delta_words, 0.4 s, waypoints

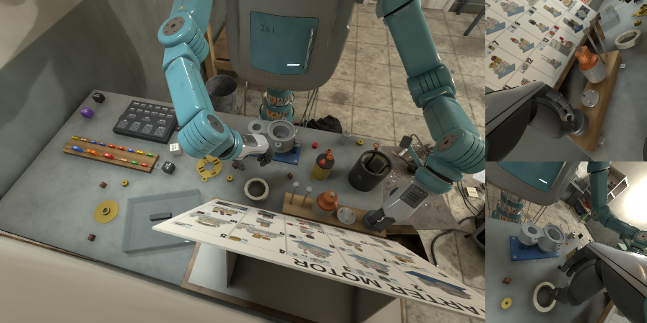R 6 536 321, 0 100 0, 92 0 40, 35, tips 15 22 124, 21 72 125, 4 72 125. L 315 583 188, -1 100 -1, 73 1 69, 14, tips 15 -32 124, 24 -60 125, 6 -62 125. Base. Camera 668, -3 85 52, 100 4 0

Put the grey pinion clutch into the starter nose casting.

R away 1 open 1t500500500i500500500m500500500 L left 19 up 69 away 23 cw 4 close 14t503475490i497514495m500513495
